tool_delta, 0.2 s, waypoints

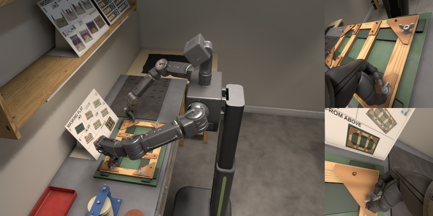R -262 1191 1455, 25 94 -24, -67 35 66, 12, tips 16 5 104, 16 32 94, 4 29 64, -8 28 56, -16 29 50. L -324 1190 1028, -22 94 -27, -61 -35 -71, 7, tips 6 -10 103, 16 -31 94, 4 -29 64, -7 -28 57, -17 -29 51. Base. Camera 1243, -2 60 80, 100 3 0

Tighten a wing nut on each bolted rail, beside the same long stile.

R509497488499480445502t497499499i500500501m500500500r500500500l501500500 L488506488501519444505t514503503i500498499m500500500r500501501l500500500 B500500500
